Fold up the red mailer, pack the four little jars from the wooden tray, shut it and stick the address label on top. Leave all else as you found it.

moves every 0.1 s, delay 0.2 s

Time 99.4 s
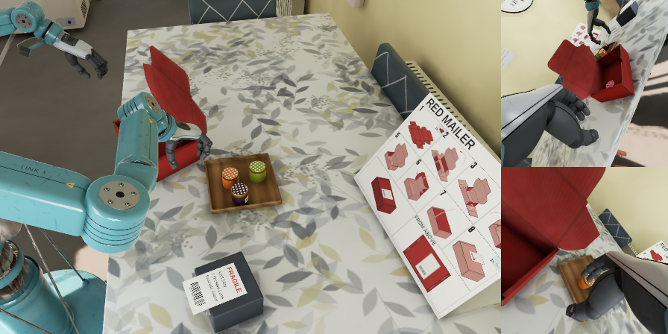C545 R461675431496600497581505558059t515510625i521584625m504584625e446620347 L379665516517598513403514522030t515476624i521431625m504431625e278629509

R556513486500507500500
R542511490500505500500
R527507494500504499500
R513503498
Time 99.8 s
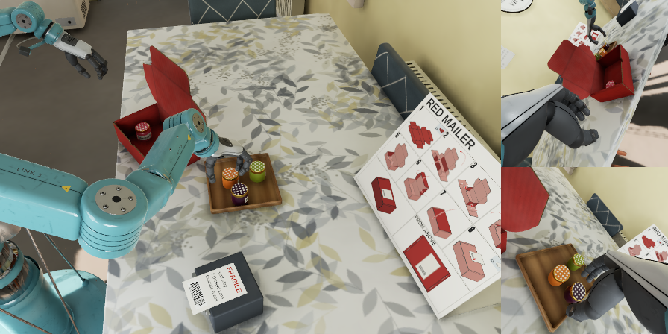C545 R485680424495600497587506550059t515510625i521584625m504584625e446618343 L379665516517598513403514522030t515476624i521431625m504431625e278629509

hold
R500500500
hold
R500502500
R501509502
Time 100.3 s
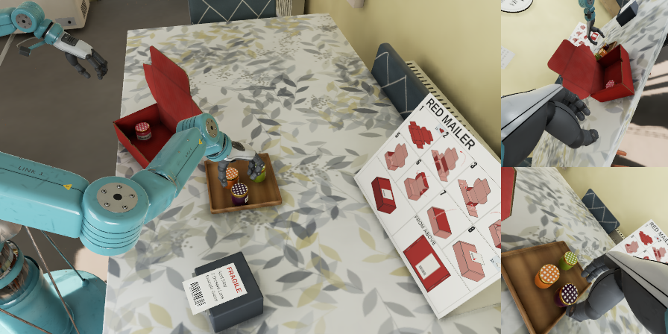C545 R490682423495600498588505548059t515510625i521584625m504584625e446618344 L379665516517598513403514522030t515476624i521431625m504431625e278629509

R502517503
R502525502
R501528501
R500526501
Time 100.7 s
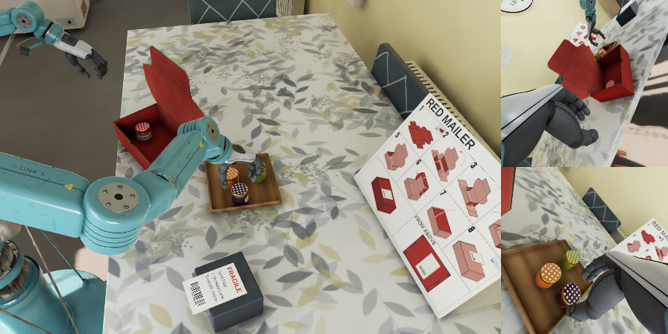C545 R491685424496600498588505548059t515510625i521584625m504584625e446620346 L379665516517598513403514522030t515476624i521431625m504431625e278629509

R500520500500500500500
R500511500
hold
hold
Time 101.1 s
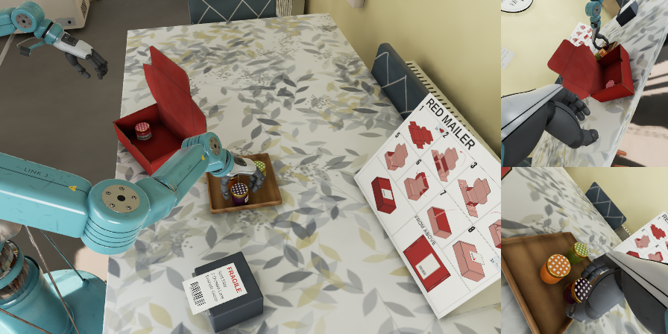C545 R491696424495600497588505548059t515510625i521584625m504584625e444624349 L379665516517598513403514522030t515476624i521431625m504431625e278629509

R499500500t500503500i500497500m500497500
Rt500509500i500492500m500492500
Rt500512500i500488500m500488500
Rt500511500i500489500m500489500
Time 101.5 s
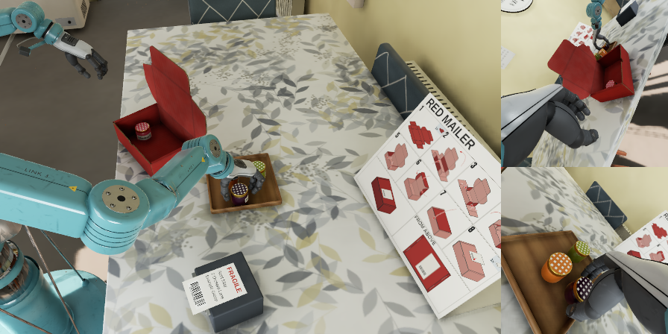C545 R491697424495600497588505548057t515511625i521583625m504583625e444625349 L379665516517598513403514522030t515476624i521431625m504431625e278629509

Rt500504500i500497500m500499500
Rt500509498i499496499m500501499
Rt501517496i499492498m500498499
Rt501517496i499490498m500496499
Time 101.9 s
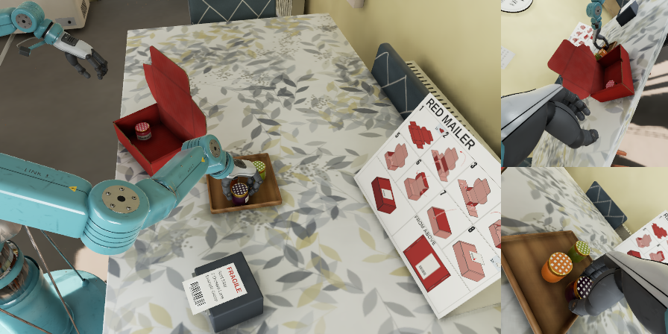C545 R491697424495600497588505548041t515518625i521574626m504574625e444625349 L379665516517598513403514522030t515476624i521431625m504431625e278629509

Rt502518496i500486497m500491498
Ri500485497
hold
hold
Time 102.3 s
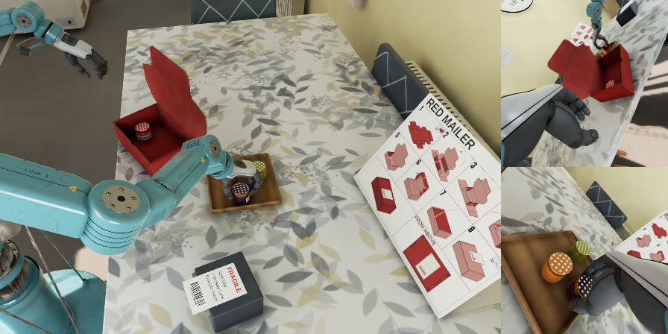C545 R491697424495600497588505548038t515521624i521574625m504574625e444625349 L379665516517598513403514522030t515476624i521431625m504431625e278629509

R500493500e503493499
R500484500
R500471500
R497462501
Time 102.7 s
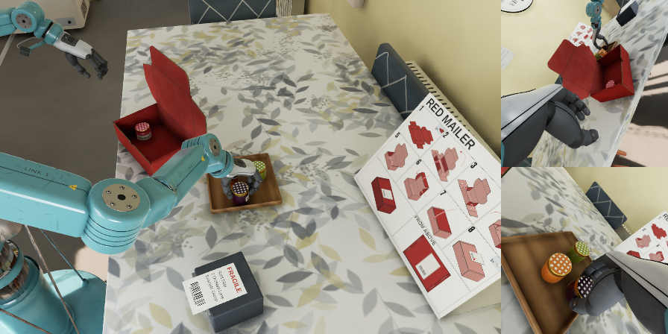C545 R491695424495600497588505548038t515521624i522574625m504574625e444624349 L379665516517598513403514522030t515476624i521431625m504431625e278629509

R486461503500498500500
R471468506499496501500
R455478509500494501500
R443486513500493500500
